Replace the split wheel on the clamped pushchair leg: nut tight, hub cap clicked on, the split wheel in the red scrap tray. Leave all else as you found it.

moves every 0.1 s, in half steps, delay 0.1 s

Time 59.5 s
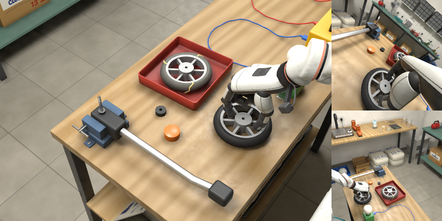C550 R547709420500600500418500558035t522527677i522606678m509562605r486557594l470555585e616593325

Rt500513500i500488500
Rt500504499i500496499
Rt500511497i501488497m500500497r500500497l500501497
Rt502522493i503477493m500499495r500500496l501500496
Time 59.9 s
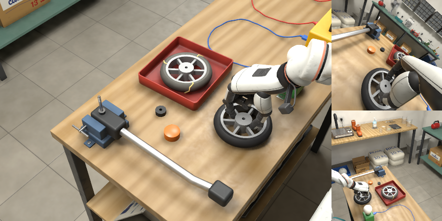C550 R547709420500600500418500558024t522535677i522599679m509562605r486557594l470555585e616593325

Rt503530491i504471491r500500496l501501496
Rm500500495r500500496l501501496
Rt502530492i504469491m500500495r500500496
Rr500501496l501501497
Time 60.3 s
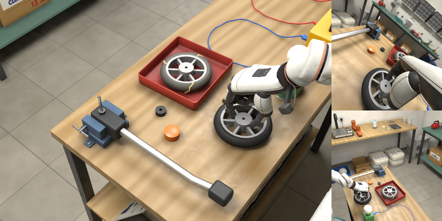C550 R547709420500600500418500558021t522537676i522598678m509561600r486557589l470556580e616593325

Rm500500496r500501496l500501497
Rt503530491m500500496r500501496l500501497
hold
R500484500m500501496r500501496l500501497
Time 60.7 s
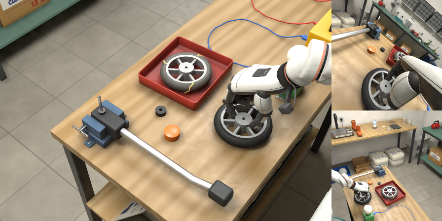C550 R547709420500600500418500558021t522537676i522597678m509561594r486558584l470558576e616593325

R500460500
R499434502
R497412503m500502498r499502498l500501499
R487400501498498499500
